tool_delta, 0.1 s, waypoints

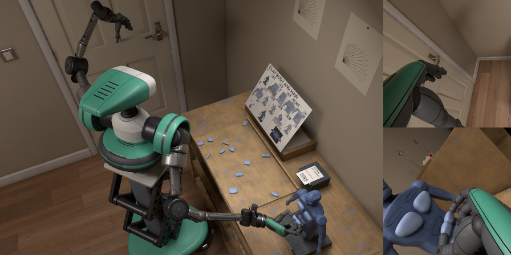R 337 1444 730, 93 0 36, 36 -1 -93, 26, tips 16 19 107, 16 75 108, 7 44 64, -11 43 57, -22 42 51. L -436 1004 1579, 0 100 0, -47 0 -88, 96, tips 15 12 123, 21 -106 124, 4 -106 125, -13 -107 122, -28 -104 102. Base. Camera 1633, -6 74 67, 100 9 0

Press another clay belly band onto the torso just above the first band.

R500500499499499499486t500506499i501493498m500500500r501499501l501500501 L500501500500500500500 B500500500
